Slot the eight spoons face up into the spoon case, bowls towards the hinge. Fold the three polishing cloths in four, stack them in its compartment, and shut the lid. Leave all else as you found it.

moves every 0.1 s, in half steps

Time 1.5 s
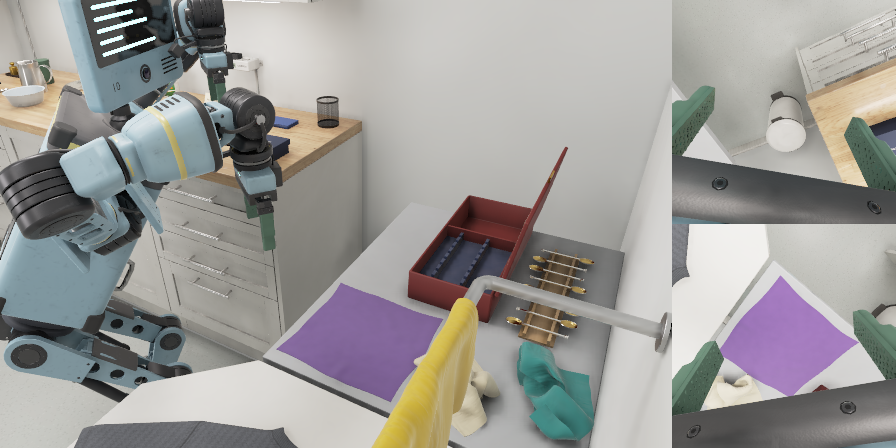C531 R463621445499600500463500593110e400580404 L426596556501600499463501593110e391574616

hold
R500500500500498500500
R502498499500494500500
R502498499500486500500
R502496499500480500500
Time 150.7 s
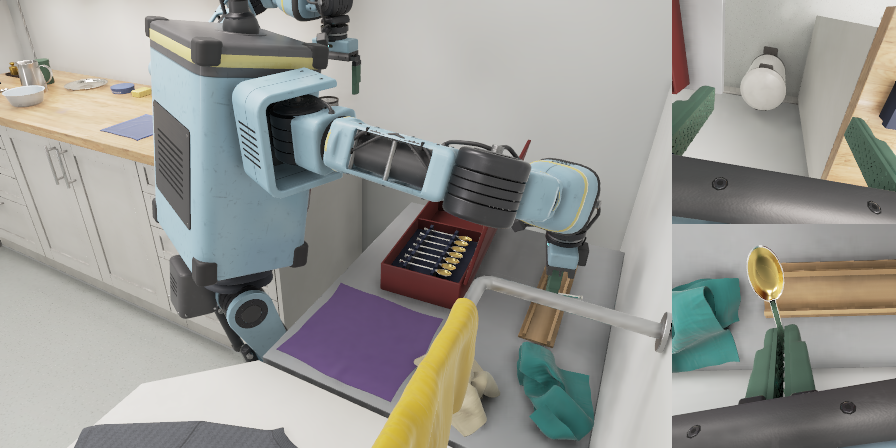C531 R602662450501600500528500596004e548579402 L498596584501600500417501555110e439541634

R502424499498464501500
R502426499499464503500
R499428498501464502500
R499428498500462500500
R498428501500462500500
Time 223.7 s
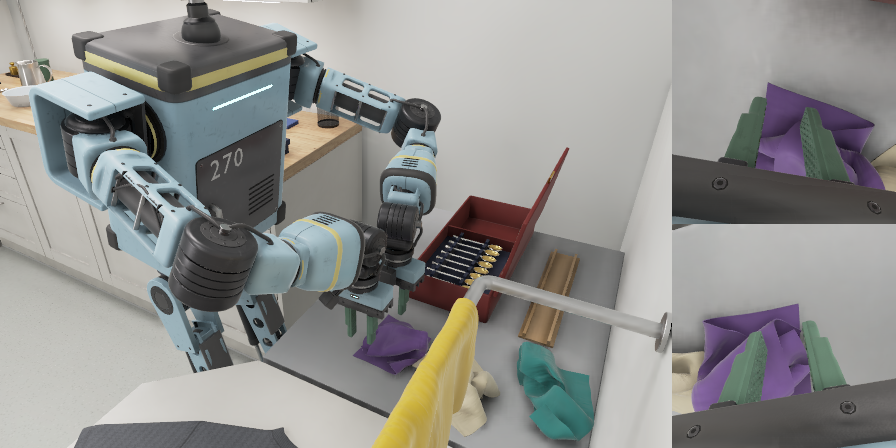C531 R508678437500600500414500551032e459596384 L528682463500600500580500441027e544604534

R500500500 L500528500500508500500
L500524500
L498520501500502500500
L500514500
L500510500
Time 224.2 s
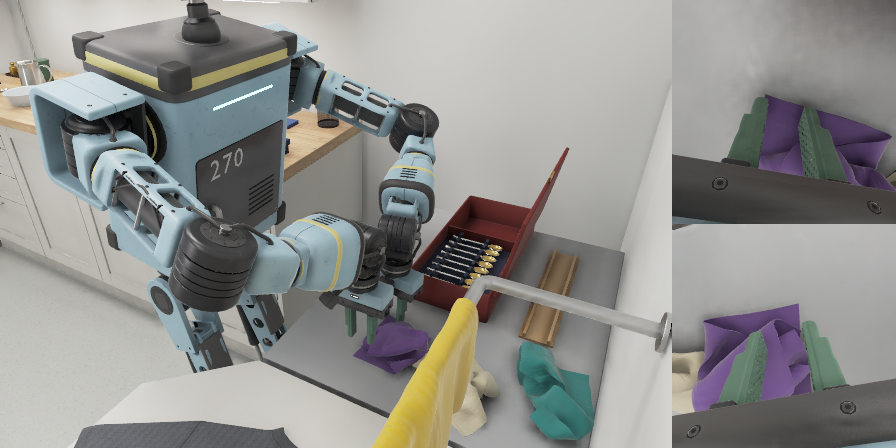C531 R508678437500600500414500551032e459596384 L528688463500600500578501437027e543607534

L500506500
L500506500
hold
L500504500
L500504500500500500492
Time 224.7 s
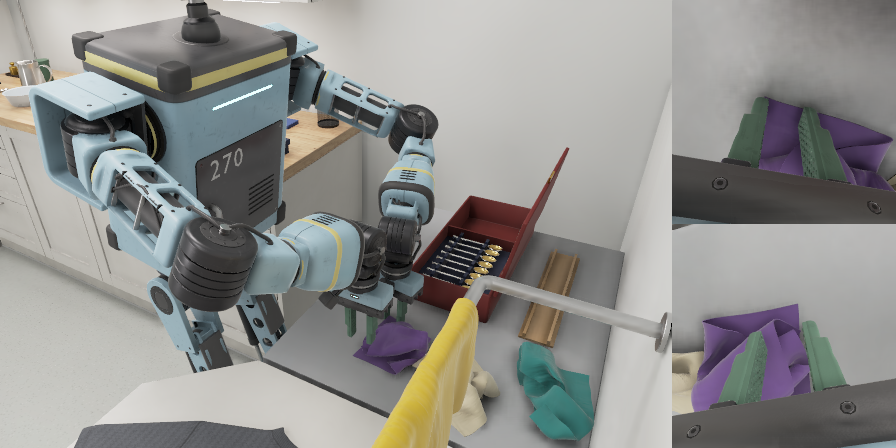C531 R508678438500600500414500551032e459596384 L528689463500600500578500437027e543607533

hold
hold
hold
L498504501500500500494
hold
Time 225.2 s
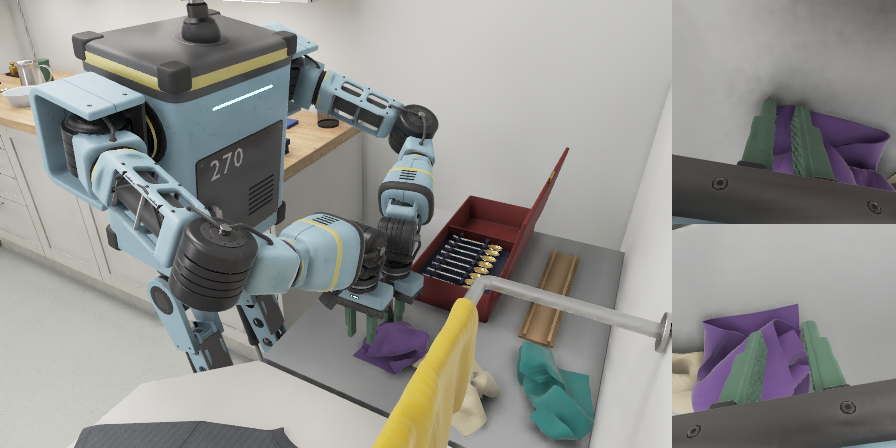C531 R508678438500600500414500551032e459596384 L528689463500600500578499437014e543608533

hold
hold
L499504503501500502494
hold
hold
hold
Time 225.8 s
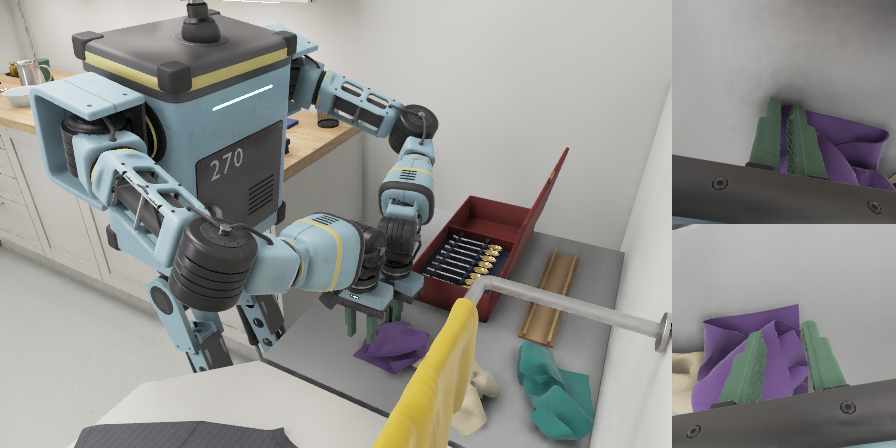C531 R508678437500600500414500551032e459596384 L528689463500600500578500437007e543608534

L499504503502500499495
hold
L500504500500500500500
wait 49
R500506500500500500496
R498512501500500500483
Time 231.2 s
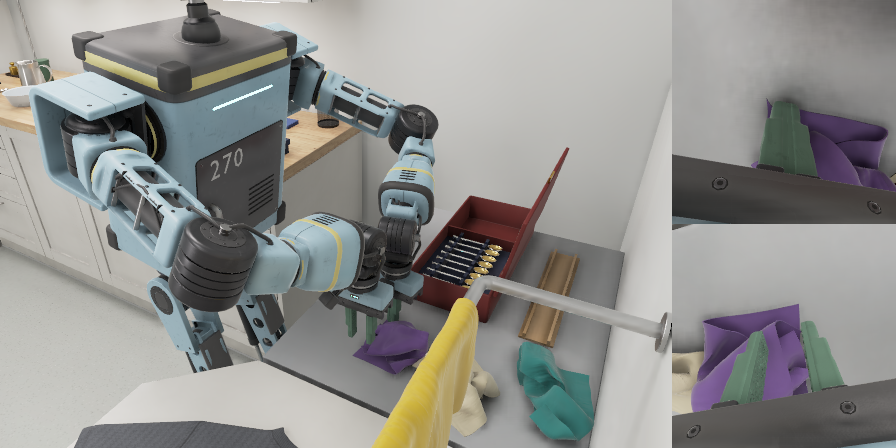C531 R508678437500600500414500551028e459596384 L528689463500600500578500437000e543608533

R496520504
R496526506500500500485
R496530506
R496530504
R495528503
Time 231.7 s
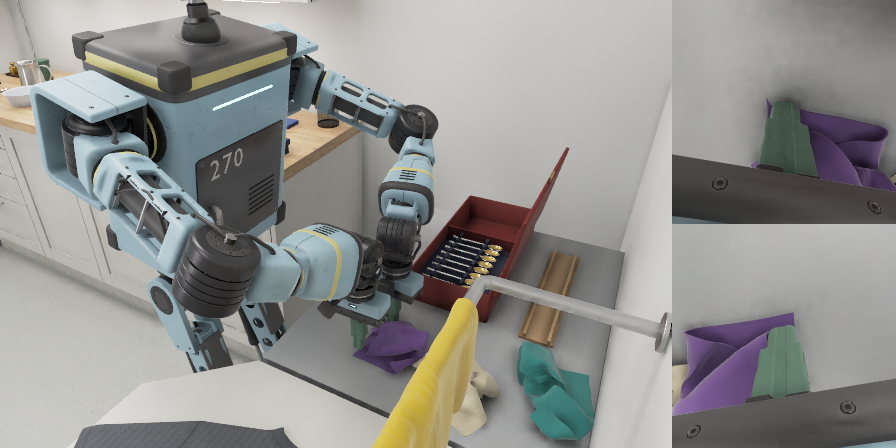C531 R507685439500600500414500551000e459600386 L528689463500600500578500437000e543608533

R496524502
R500518500
R500512500e504500504
R500508500
R500506500
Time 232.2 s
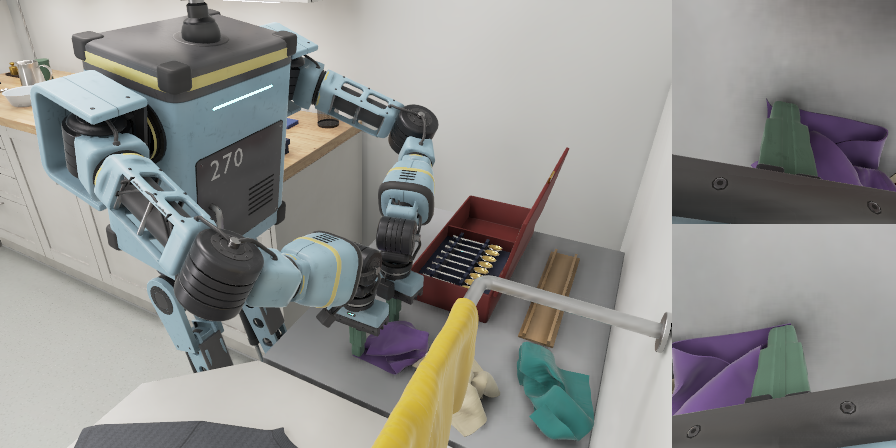C531 R506689439500600500414500551000e459602387 L528689463500600500578500437000e543608533

R501506502
hold
R500504500
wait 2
R496504500 L498504505
R492504497 L496504509500498500500
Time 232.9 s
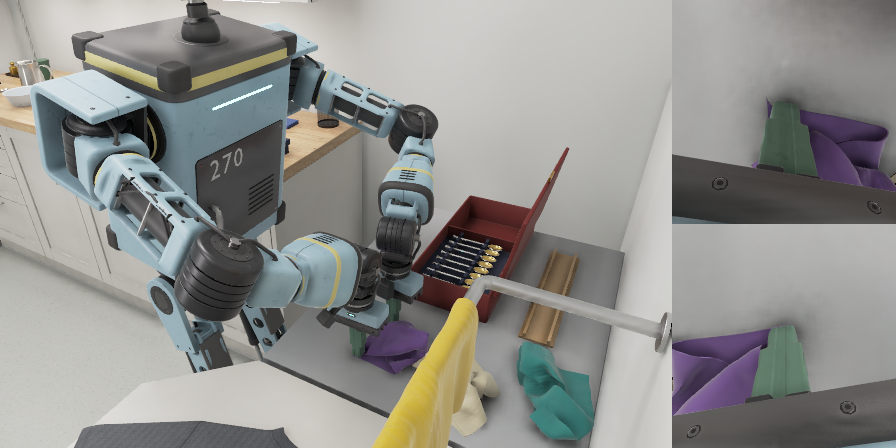C531 R506690439501600500414501551000e459602387 L528689463500600500578500437000e543608534

R485504496 L495504516500496500500
R477504494 L491504522
R471504492 L488504526503496501500
R469504491 L488504530503494501500
R469504491 L487504531500492500500
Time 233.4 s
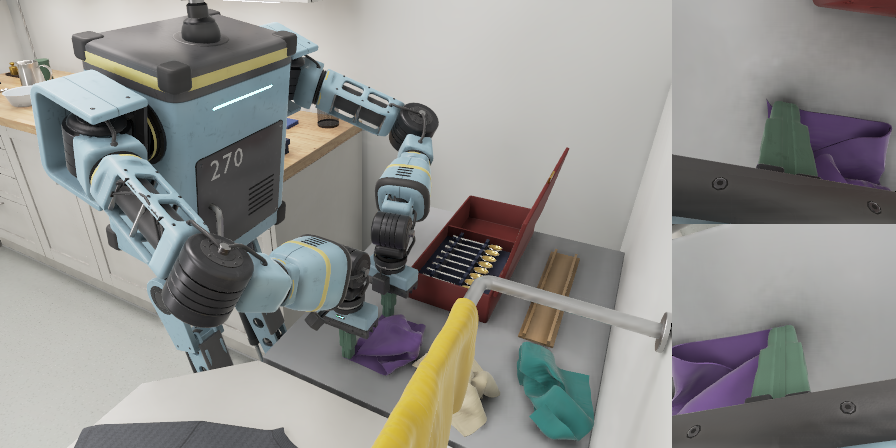C531 R501690438501600500414501551000e456602384 L525689469500600500580500440000e543608538

R469504491 L487504531500492500500
R467504492 L487504531501494502500
R467504492 L487504531503494501500
R467504492 L488504530502494499500
R467504492 L488504530500494500500
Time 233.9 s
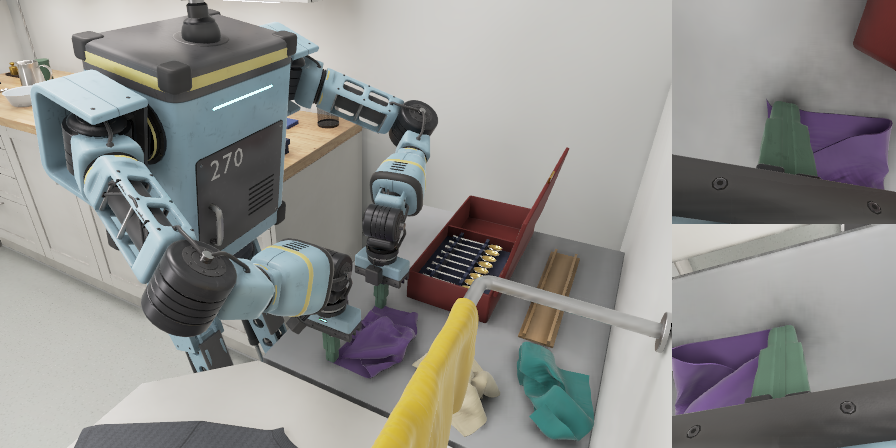C531 R492690436501600500414501551000e450602380 L522689476500600500584500445000e544608545

R470504493 L487504529501494502500
R474504493 L490504525
R481504494 L494504519502496499500
R488504495501500502510 L496502513502496499507
R494500496501500502507 L499498507
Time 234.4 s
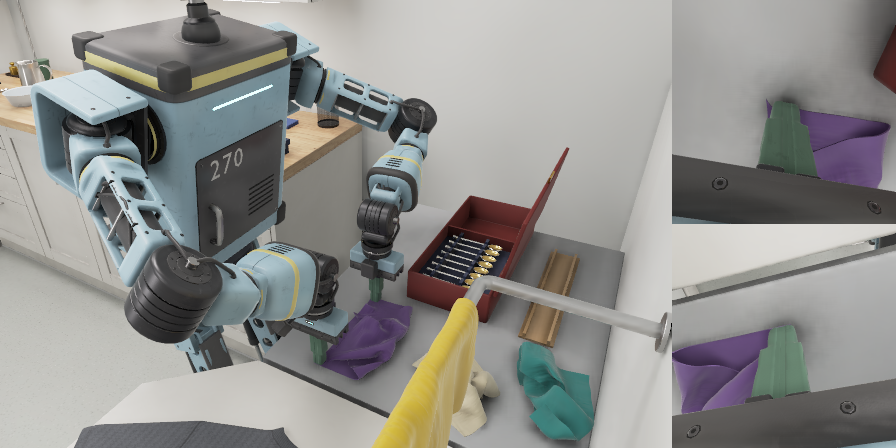C531 R487690434501600500414501551000e447602377 L520689481500600500586500448000e544609550

R501494497498500501520 L503494501500500500519e504490498
R507484496 L504484496
R509476496500500500532 L504476496500500500518
R509476496 L506474495
R509476496500500500536 L506476495501500502506
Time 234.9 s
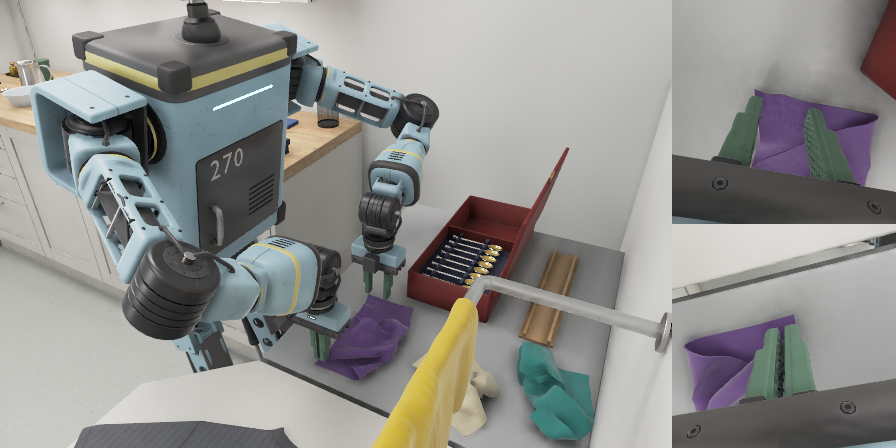C531 R488685433500600500414500551004e447599376 L521685481501600500586499449036e545605550

R507480496e506482499 L504482496
R505488497 L503488496500500500500
hold
L500498500
R500500500
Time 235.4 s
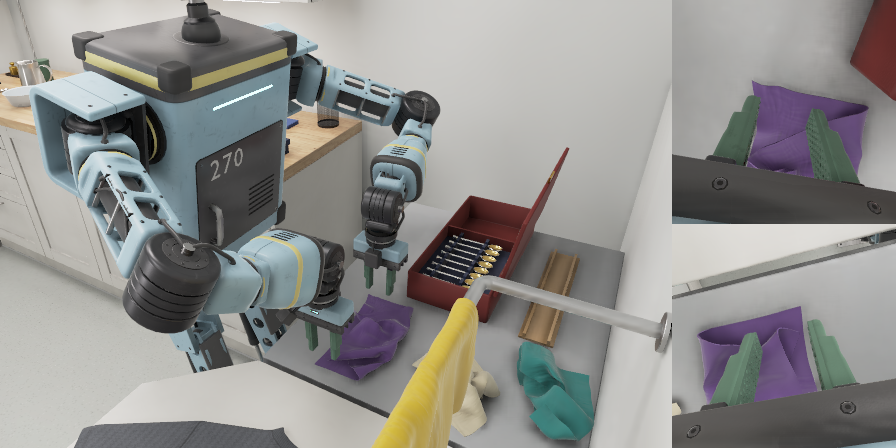C531 R490682433500600500414500551040e448597376 L521682480500600500586500449040e546604549

hold
L500502500
R502506499 L497506499
R503512496500500500497 L496512497500500500497
R502518495 L496520497
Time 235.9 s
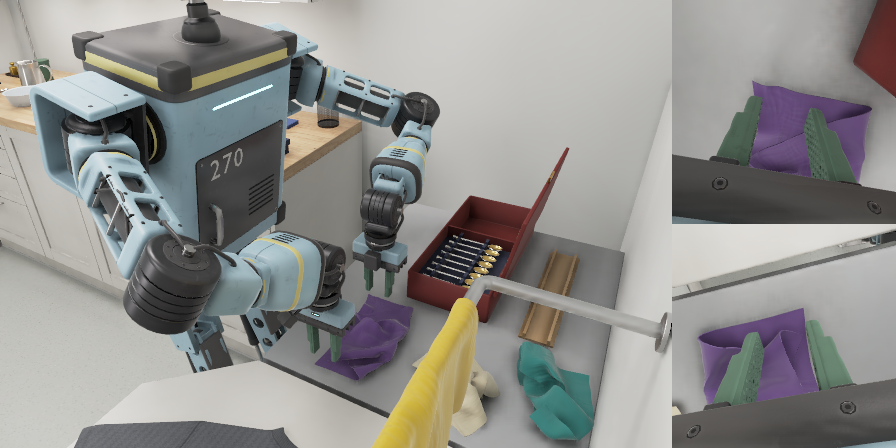C531 R490684432500600500414500551037e448597376 L521683480500600500586500449037e546605549

R503522492 L498524496
R503524492 L499522498
R503520496 L497520499
R500514500 L498516501
R500512500 L500510500
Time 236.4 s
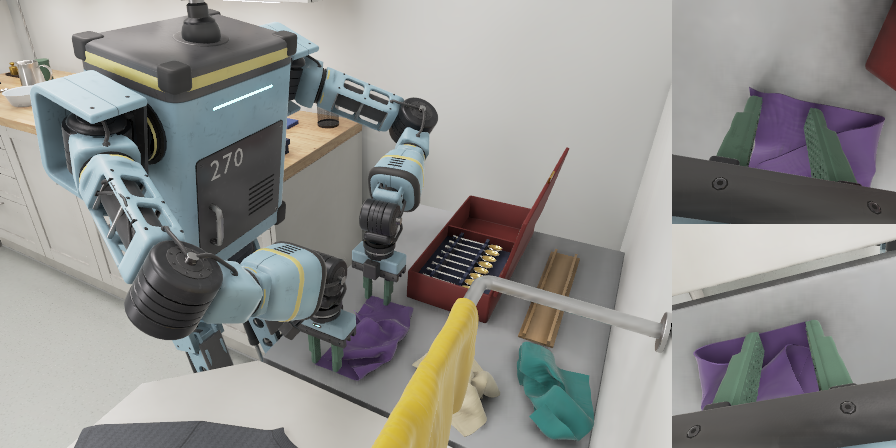C531 R491689431500600500414500551037e447600377 L521689480500600500586500449037e545608548

R500508500 L500508500
R500506500 L500506500
R500504500 L500504500
R498504501 L500504500
hold
R500504500501500502492 L500504500500500500490
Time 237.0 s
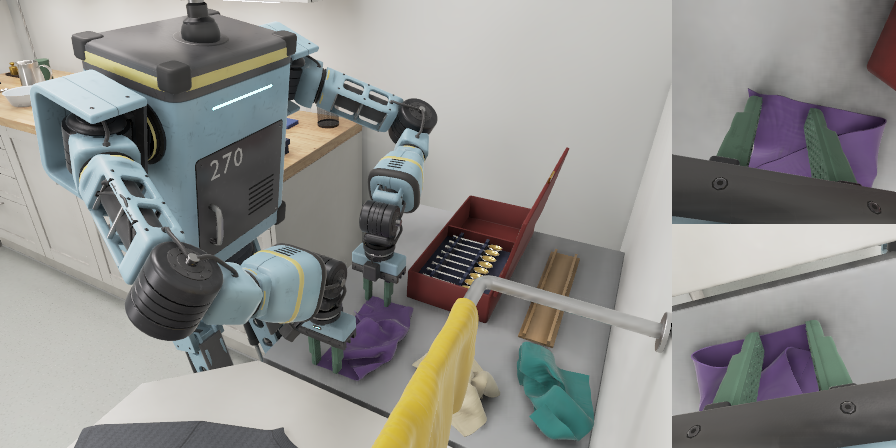C531 R491690431501600500414501551037e447601377 L521689480500600500586500449037e544608548

L500504500500500500490
L500504500500500500496
hold
R499504498499500498493 L501504502501500502493
hold
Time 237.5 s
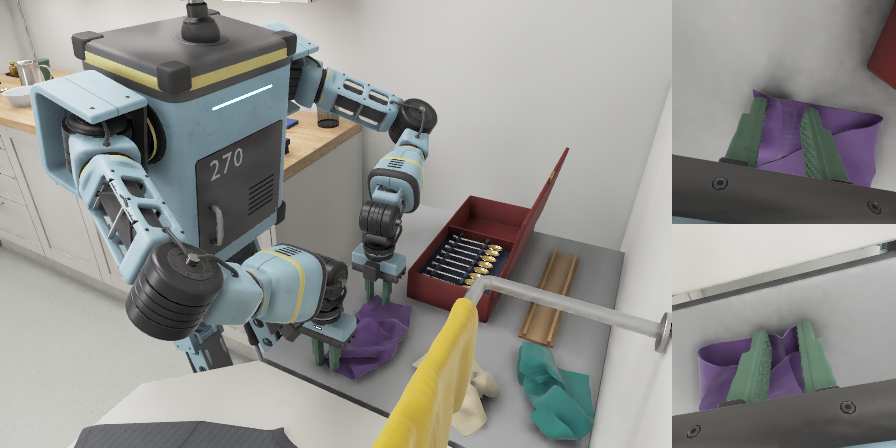C531 R491690431500600500414500551023e447601377 L521689480500600500586500449025e544608548

hold
L498504501
R499504498499500503494 L498504501500500500493
hold
R500504500500500500500
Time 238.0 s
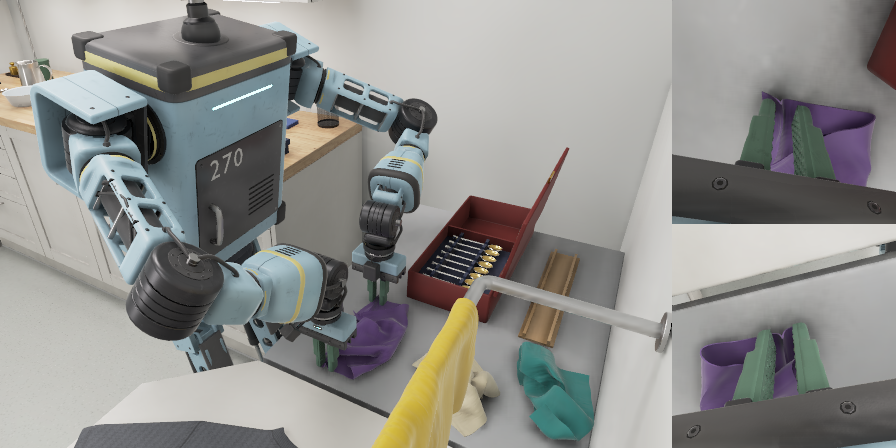C531 R491690431500600500414500551017e448601377 L521689480500600500586500449016e544608548

hold
R499504498500500500493 L501504502500500500494
hold
hold
hold
R499504498500500500497 L500504500502500499496
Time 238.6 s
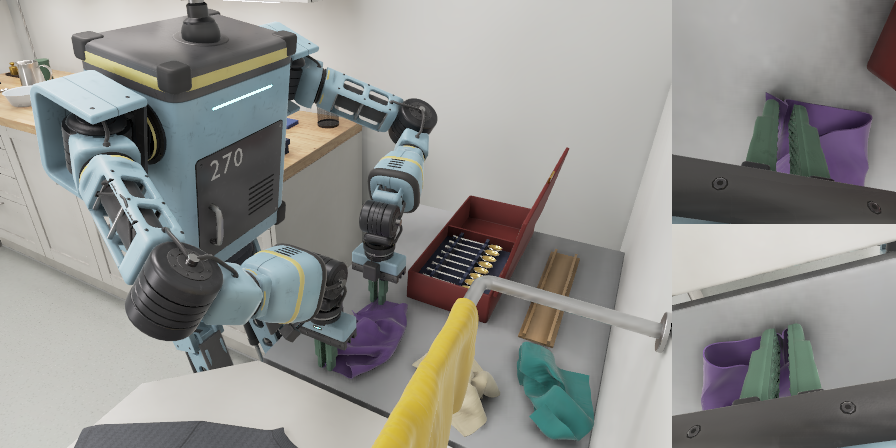C531 R491690431500600500414500551010e447601377 L521689480500600499586500449010e544608548

hold
R498504501498500501504
hold
R500504500500500500495
hold
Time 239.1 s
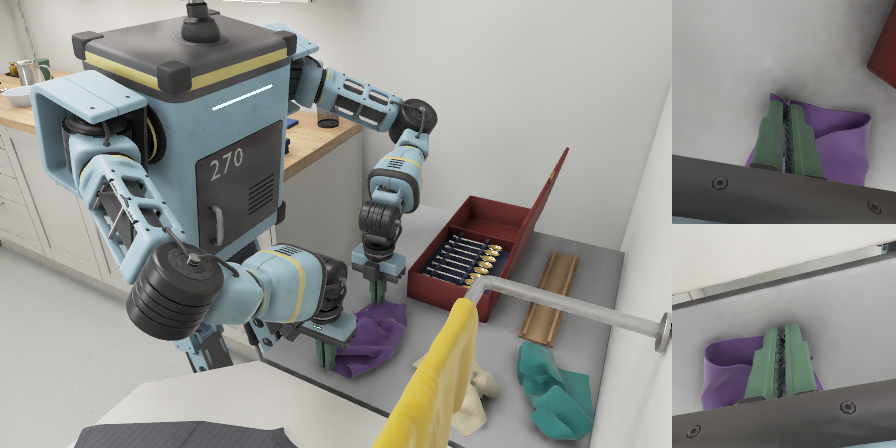C531 R491690431500600500414501551005e447601377 L521689480501600500586500449004e544608547

hold
hold
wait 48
R499498498 L501498502
R497492499 L501492502
R500482500 L502482499500500500495
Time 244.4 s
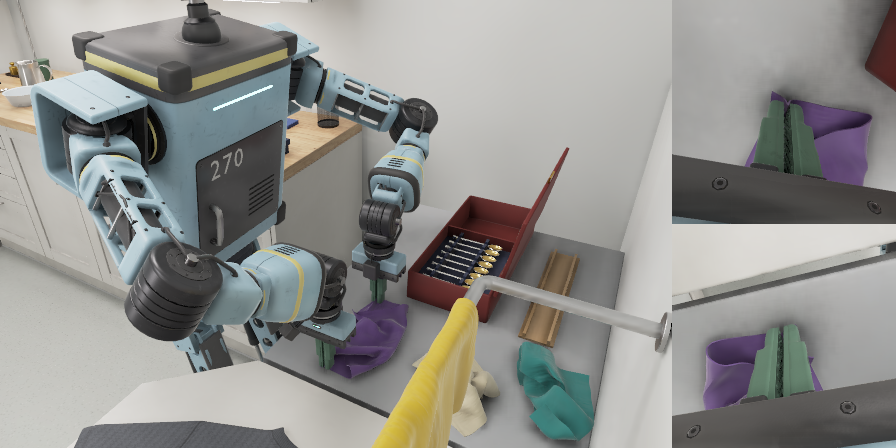C531 R491689431500600500414500551003e447600377 L521688480501600500586500449003e544608548

R500474500 L502474499
R500466500 L503466501
R498460501 L503460501
R497454499 L501456502501500502500e511472504
R496452500e500468491 L501452502e511470504
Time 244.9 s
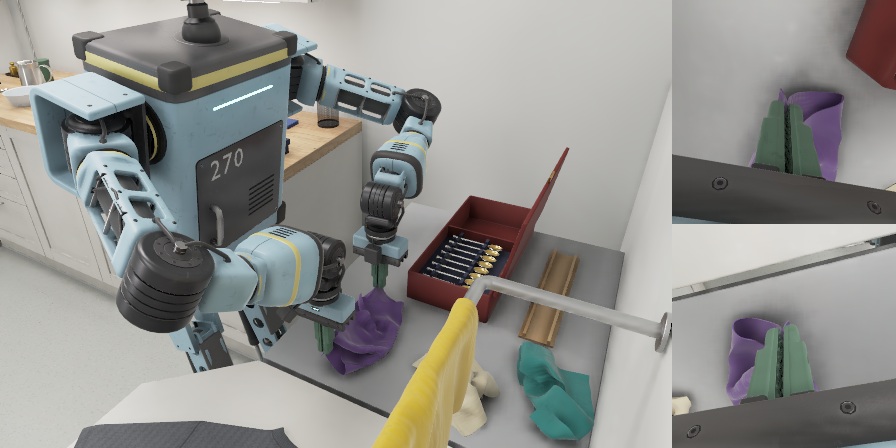C531 R490678431501600500414501551003e446595374 L521677480500600500586500448002e546603549

R496448502 L499448503e508472507
R496444504 L497446504e508472507
R493444504501502502500 L497444504e507470505
R495444503 L496444504
R496440502 L496440502
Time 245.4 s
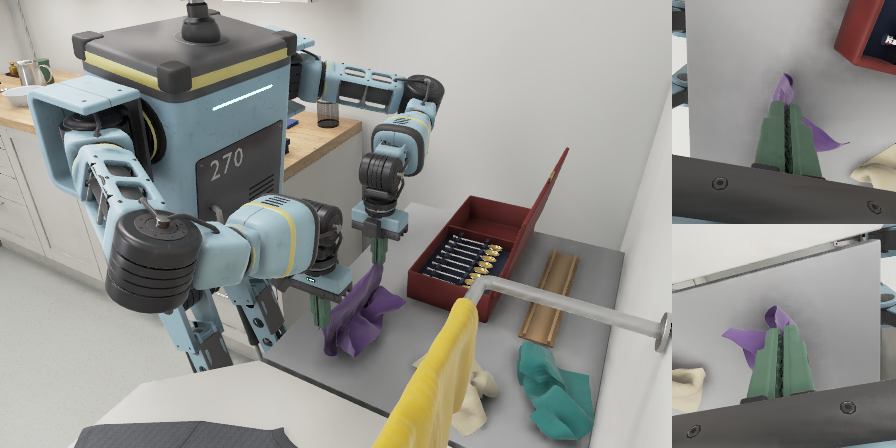C531 R489662432500600500414500551003e445586372 L520661481500600500586500448002e549594551

R493444504 L496442504
R493444504 L496444504
R494444505501500502500 L494444505501500502500
R488446508502500504500 L490446507502500504500
R485448510503500505500 L485450510504500504500
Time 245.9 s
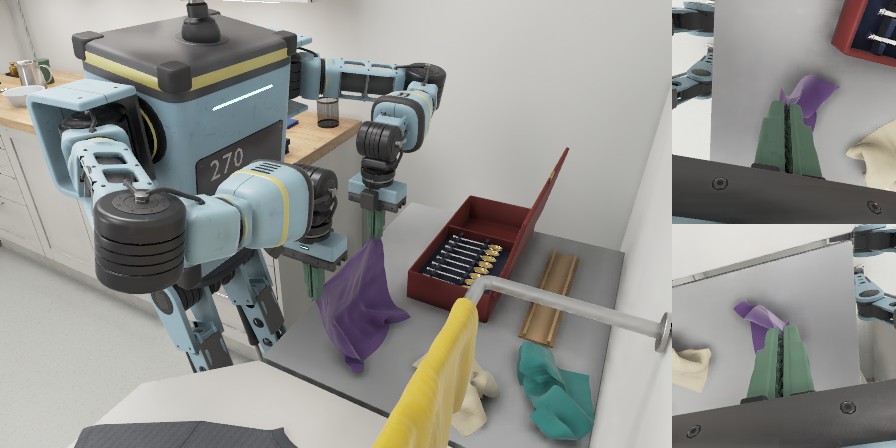C531 R487648433499600500414499551003e444578371 L519647482499600500586501448002e550587552

R479454513504500509500e496472497 L481454512506500508500
R476456514507500510500e496474497 L476456514505500511500
R472458516507500510500e495480498 L475458517505500511500e501476502
R473460518505500511500e497484499 L472460516508500512500
R477464516505500511500e498484501 L476464514507500510500
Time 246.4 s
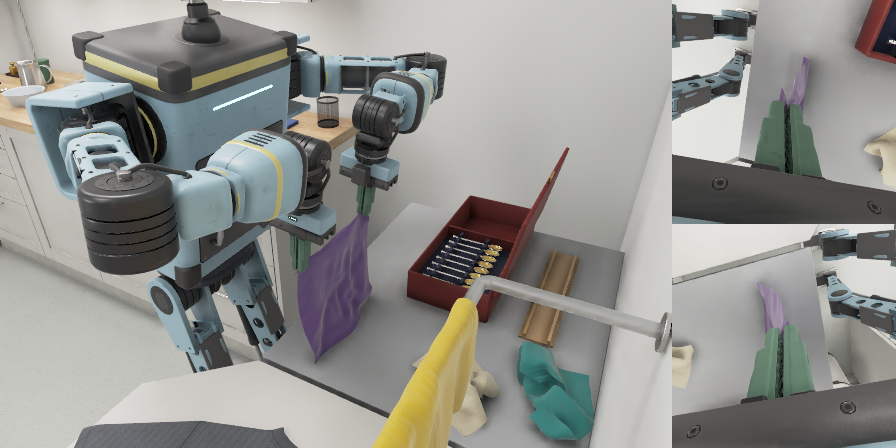C531 R479634437490599506415488551003e443571370 L511634487489599507585513449002e550581552

R479474513507500510500e497490499 L479474513506500508500
R486480507505500506500 L487478509504500507500
R491488504502500504500 L491486504
R497494504501500502500 L495494503
R499498503
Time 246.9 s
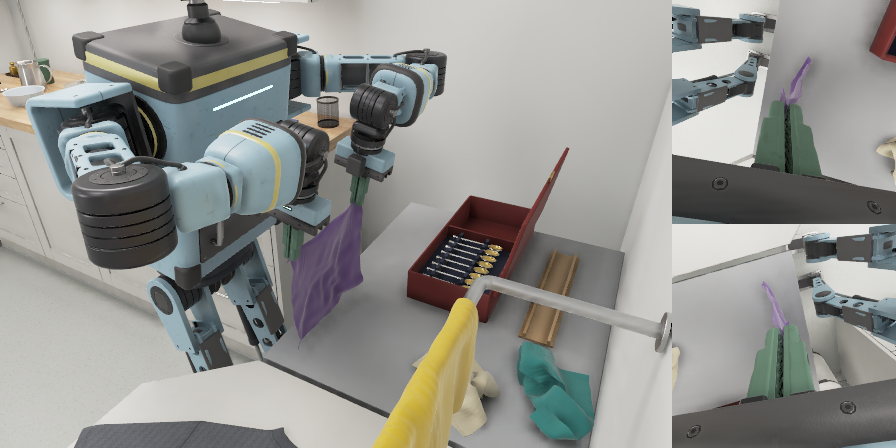C531 R477630439485599509415483551003e442569370 L508630488486599509584517449002e551579552

hold
hold
hold
hold
hold
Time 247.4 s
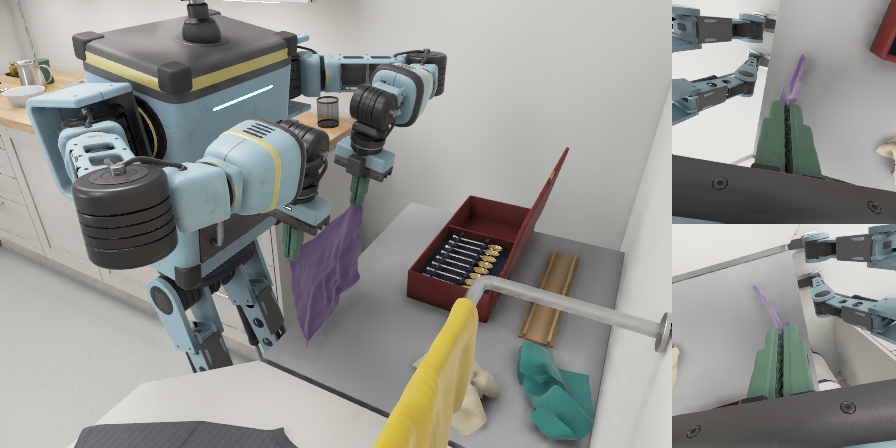C531 R476630439485599509415483551003e442569370 L508630488486599509584517449002e551579552

hold
hold
hold
hold
hold
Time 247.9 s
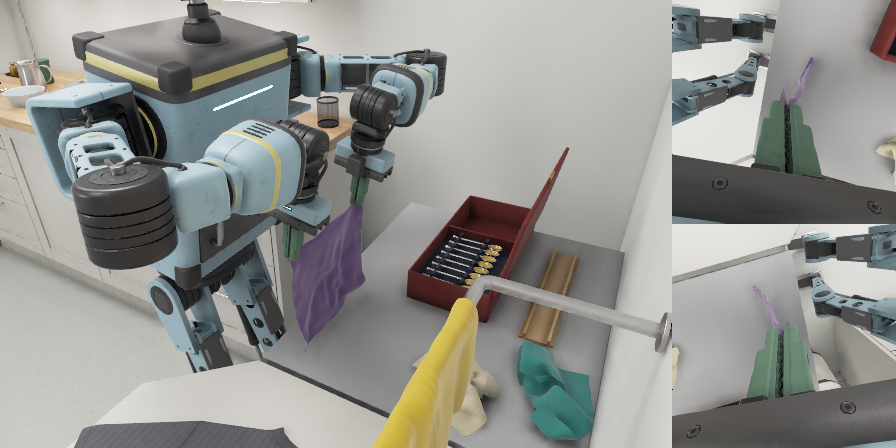C531 R476630439485599509415483551003e442569370 L508630488486599509584517449002e551579552

hold
hold
hold
hold
hold
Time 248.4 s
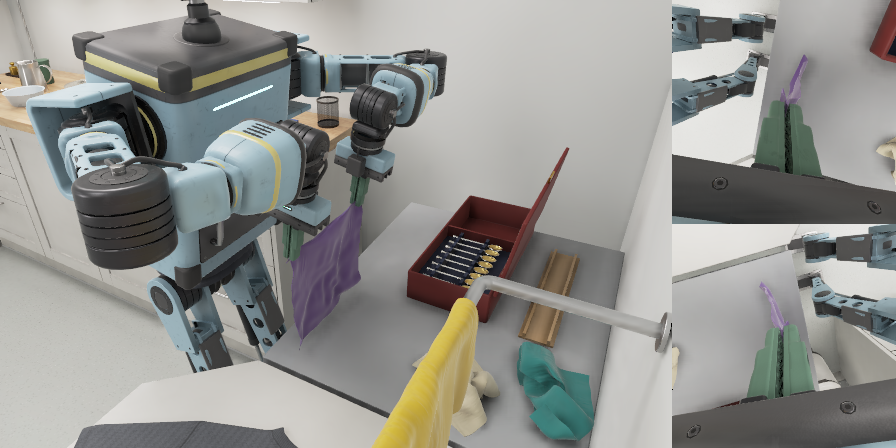C531 R476630439485599509415483551003e442569370 L508630488485599509584517449002e551579552

hold
hold
hold
hold
hold
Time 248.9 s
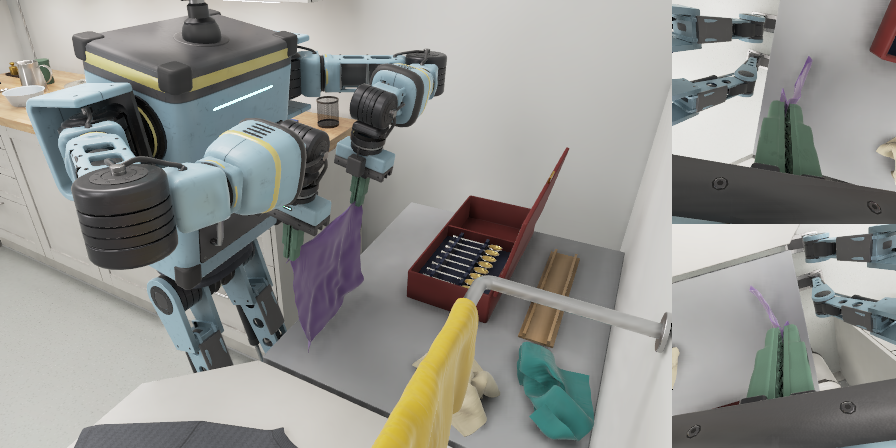C531 R476630439485599509415483551003e442569370 L508630488486599509584517449002e551579552

hold
hold
hold
hold
hold
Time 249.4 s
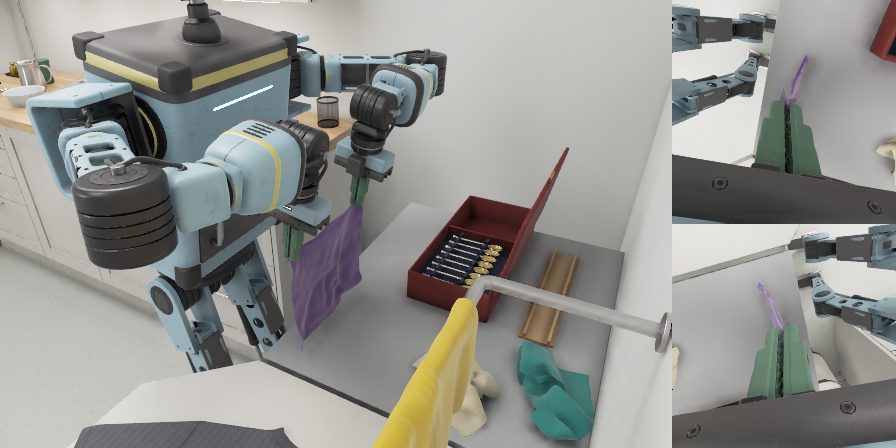C531 R476630439485599509415483551003e442569370 L508630488485599509584517449002e551579552

R504502498 L504502498
R504506496 L507504496
R510510493 L510510493
R515512490 L513514491
R519516488 L519516488
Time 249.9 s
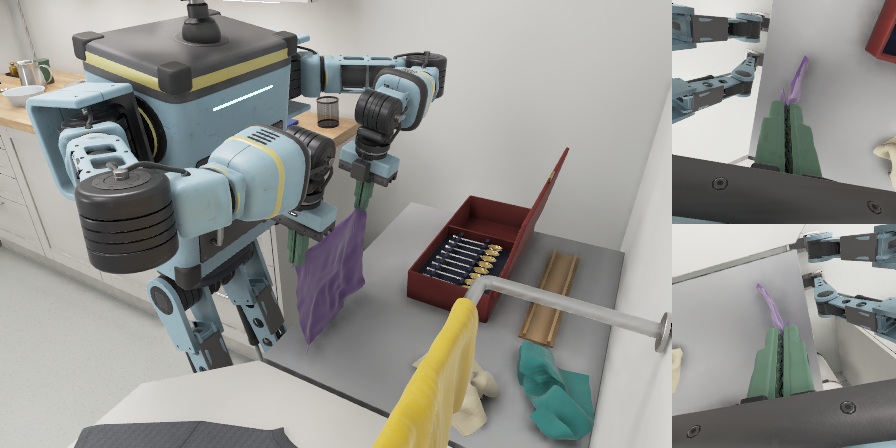C531 R479632438485598509416483551003e442571370 L511632487485599509584517449002e550580552

R522518487 L522518487
R524520486 L524520486
R526522485 L526522485
R527524482 L526524485
R527524482 L525524483
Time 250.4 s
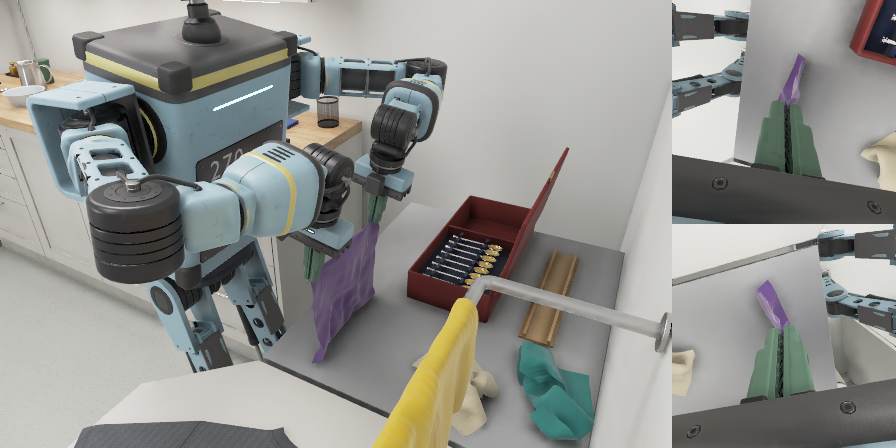C531 R486639433485598509415482551003e444574370 L518638483485599509584517449002e550583551

R526524485 L527524482
R528524484 L528526484
R528526484499500498500 L526528485499498498500
R526530485496500497500 L526528485498500496500
R525532483496500496500e508506507 L528530484498500496500
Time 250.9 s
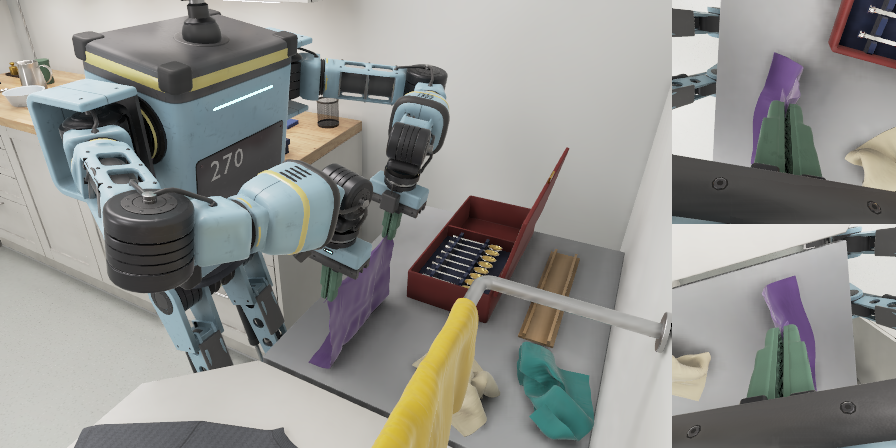C531 R494646429486599508415484551003e446578372 L526646478487599508585516449002e550587548

R525532483497500495500 L526532485496500496500
R528532484497500495500 L526532485496500496500
R526534485497500495500 L526536485497500495500
R528532484497500495500 L527534482497500495500
R525534483497500495500 L527532482497500495500
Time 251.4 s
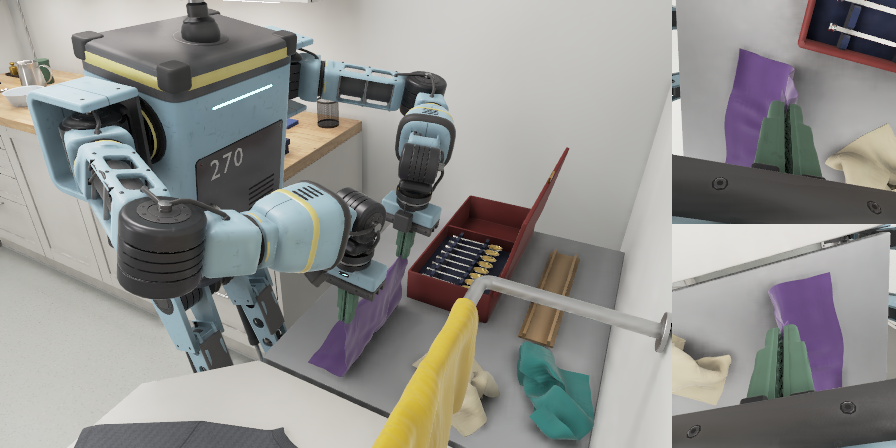C531 R501656424491599505415490551003e448582373 L533655473491599505585510449002e549591546

R525534483497500495500 L526532485497500495500e499506489
R526532485497500495500 L526532485497500495500
R526532485496500496500 L527532482495500494500
R527532482495500494500 L526534485495500494500
R528532484496500493500 L526534485497500495500
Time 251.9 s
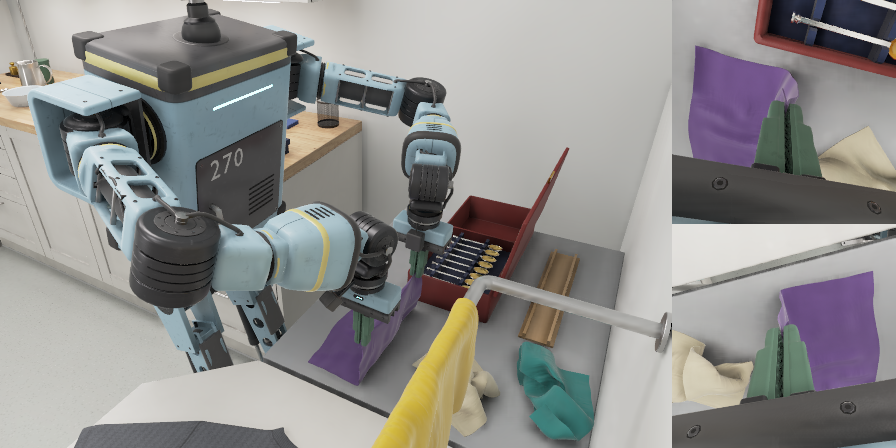C531 R508664420496600502414495551003e450587375 L540663470496600502586505449002e548594543

R526532485497500495500 L526532485497500495500
R521530485497500495500 L522528487497500495500
R519526488 L519524488496500496500
R513516491498500496500 L513518491
R509510496 L509512496
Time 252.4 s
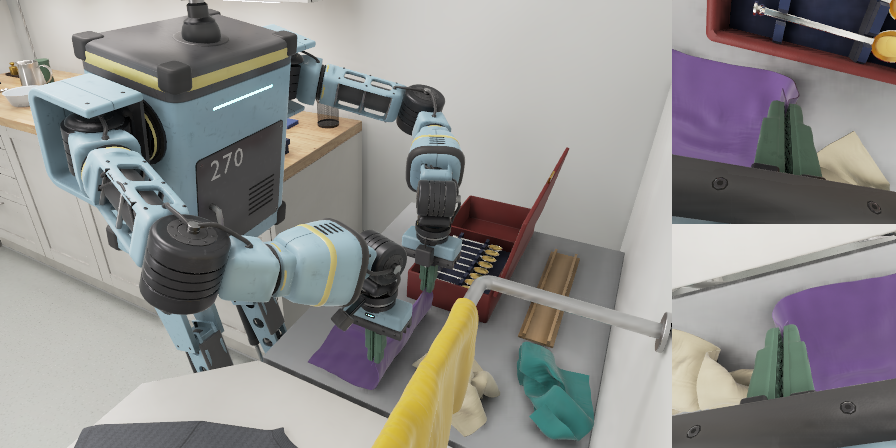C531 R514671417500600500414500551003e452591377 L546671466499600500586500449002e547597541

Re505496502
hold
hold
hold
hold
hold
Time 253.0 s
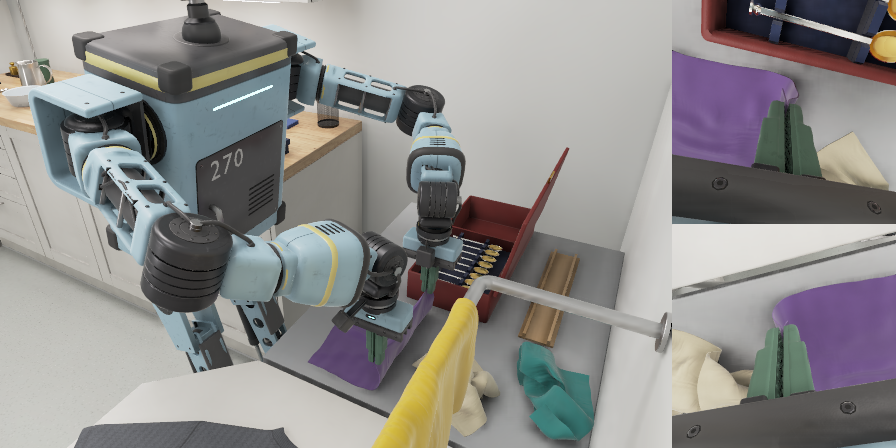C531 R514672417500600500414500551003e453590378 L546671466500600500586500449002e547598540

R496500502 L496500502
R493498504 L490498503
R487498509 L486498507
R479496513 L480496510
R474498515 L473498513
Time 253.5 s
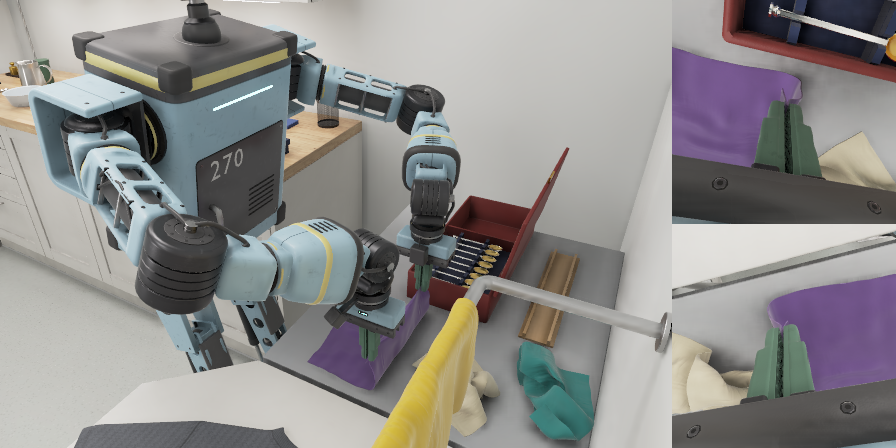C531 R510671419500600500414500551003e451590377 L542671468500600500586500448002e547598542

R472502516 L468502516
R469506518 L469506518e501498511
R470510520 L470508517
R471514519 L470512517
R472518516 L471518519
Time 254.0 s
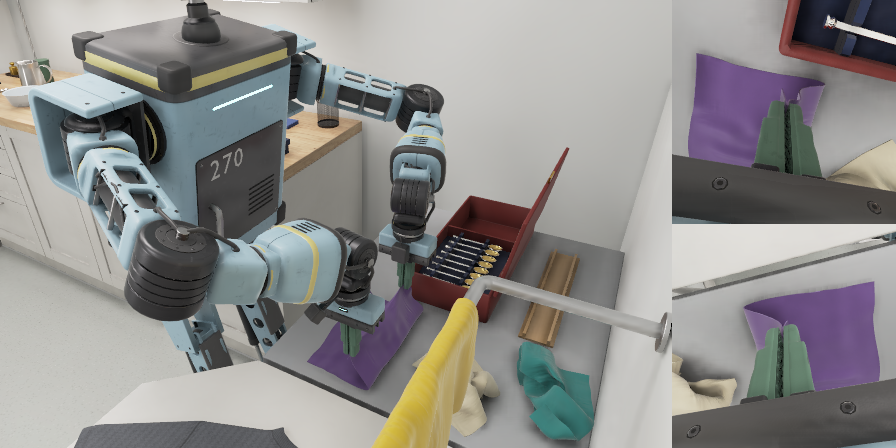C531 R502674424500600500414500551003e449591375 L534673472500600500586500449002e547599545

R476518514 L475518517
R478518513 L476518514
R479520513 L479520513
R481522512 L483522511
R483522511 L483522511
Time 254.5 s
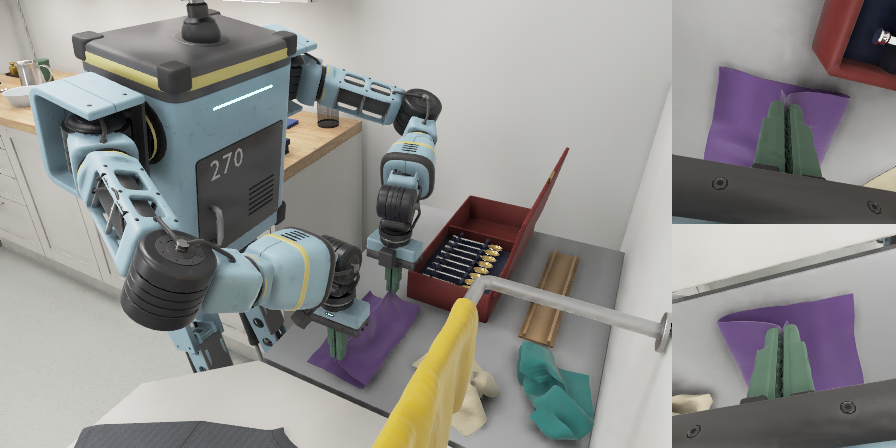C531 R497679427500600500414500551003e447595375 L528678476500600500586500449002e546602547

R485522510e502506504 L484522508
R487522509 L484522508
R487520509 L487520509
R487518506 L488518508
R491518504 L492518506
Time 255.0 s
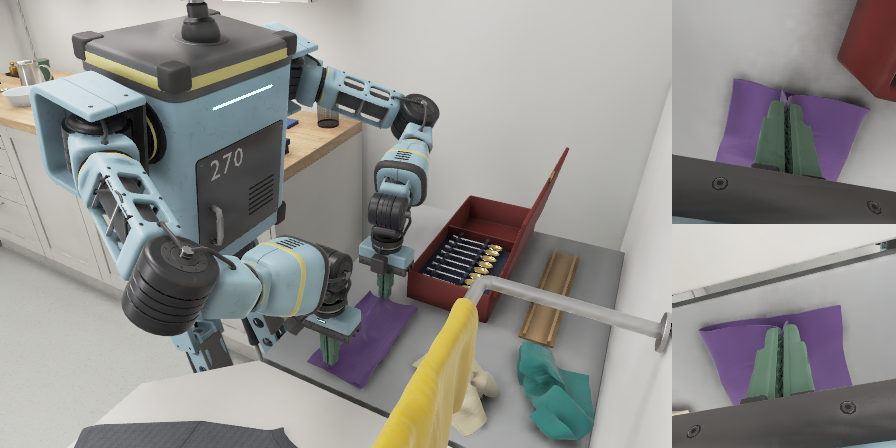C531 R493685429500600500414500551003e447598376 L524684478500600500586500449002e545605548

R493516504 L493516504
R493516504 L493516504
R495514503 L495514503
R496512502 L496512502
R501508502 L498508501
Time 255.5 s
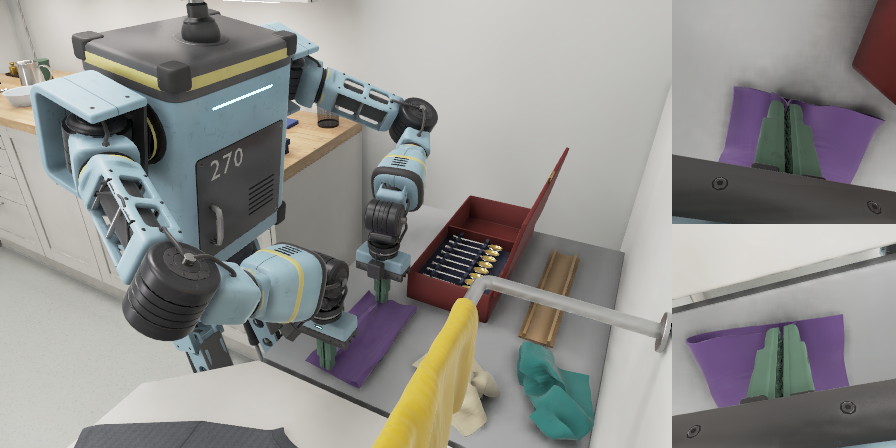C531 R491688430500600500414500551003e447600376 L523688479500600500586500449002e544608548

R500506500 L498508501
R500504500
R500504500 L500502500
hold
hold
R498500501500500500510 L498502501500500500510
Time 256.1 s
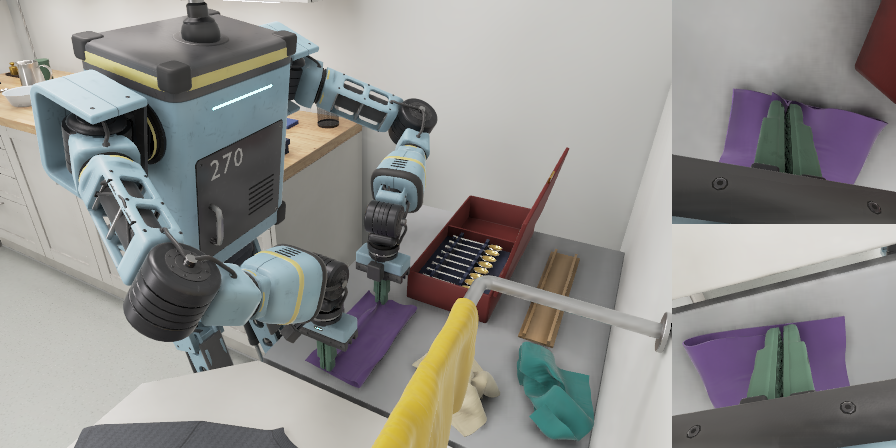C531 R491689430500600500414500551003e447601377 L523689479500600500586500449002e544608548

R496500502500500500511 L496502502
R493500504 L494500505
R491502504500500500507 L494502505500500500508
R491502504 L494502505
R493500504500500500508 L494500505500500500508
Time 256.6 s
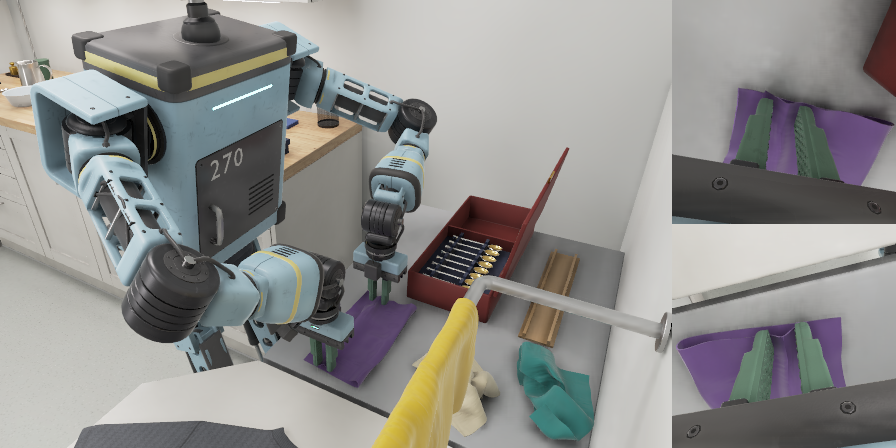C531 R489689431500600500414500551020e446601376 L521689480500600500586500448020e544609549

R493500504 L493502504
R494502505500500500507 L493502504500500500507
R494502505 L491500504
R494500505500500500504 L494502505500500500504
R495500503 L496502504
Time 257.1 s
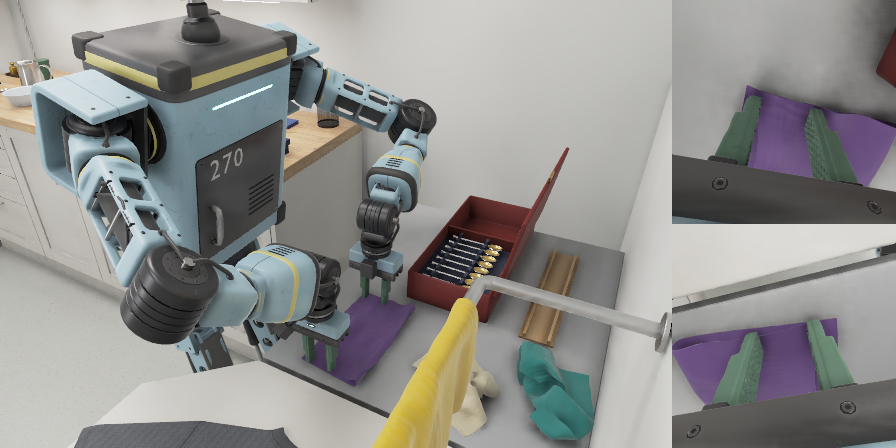C531 R488689432500600500414500551039e446602376 L519689481500600500586500448039e544609549

R496500502 L496500502
R498498501 L498498501
R498492501 L498494501
R500484500 L500486500e505486497
R500480500 L502478499
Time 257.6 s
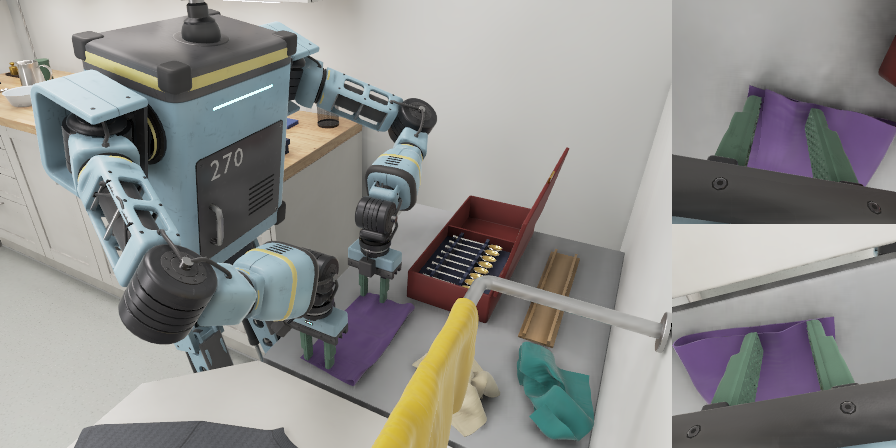C531 R487688433500600500414500551039e446601376 L518687482500600500586500448039e544608550

R500476500 L500474500
R500472500 L500474500
R501474502 L500474500
R500480500 L500478500
R500484500 L500484500
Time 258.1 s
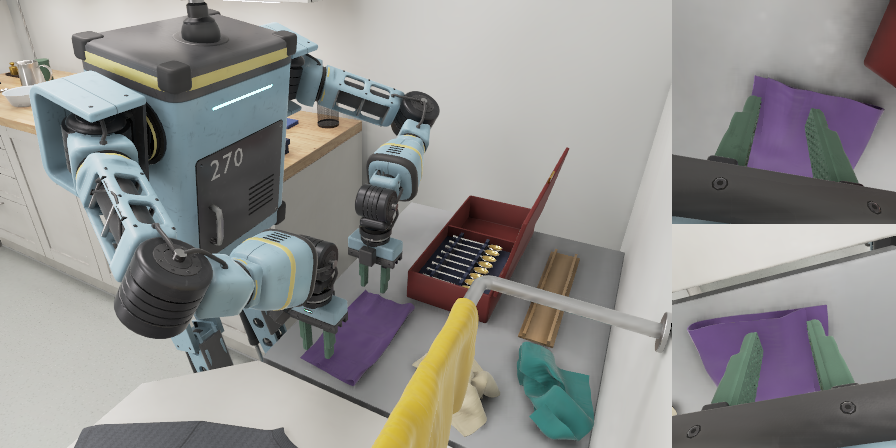C531 R487682433500600500414500551039e445597374 L518681482500600500586500448039e546604550

R500488500 L500490500
L500496500
hold
L500500500
hold
R500500500 L500500500502498499500
R501496497 L500500500502496499500
